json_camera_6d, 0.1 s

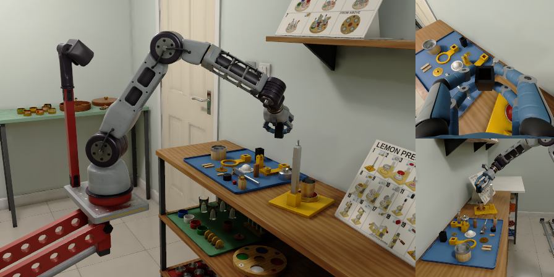R 278 -46 1580, 25 44 86, 95 6 -31, 25, tips 19 -20 146, 18 21 146, -18 21 146, -18 -20 146. Base. Camera 1449, 1 -96 -26
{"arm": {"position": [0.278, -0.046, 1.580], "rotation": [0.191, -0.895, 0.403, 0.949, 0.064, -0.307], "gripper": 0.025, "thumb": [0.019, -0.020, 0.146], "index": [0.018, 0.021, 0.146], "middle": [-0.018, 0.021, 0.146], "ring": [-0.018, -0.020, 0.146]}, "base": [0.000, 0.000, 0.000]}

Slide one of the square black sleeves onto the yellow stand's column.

{"arm": {"position": [0.291, -0.053, 1.511], "rotation": [0.259, -0.895, 0.363, 0.896, 0.082, -0.437], "gripper": 0.011, "thumb": [0.019, -0.005, 0.140], "index": [0.018, 0.000, 0.137], "middle": [-0.018, -0.001, 0.137], "ring": [-0.018, 0.001, 0.137]}, "base": [0.000, 0.000, 0.000]}
